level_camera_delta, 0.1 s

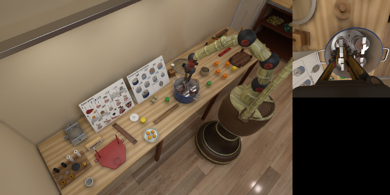R 386 1298 1115, 0 100 0, 63 0 -77, 13. Base. Camera 1435, 0 82 57, 100 0 0

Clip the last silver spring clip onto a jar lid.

R501505500500500500487 B500500500
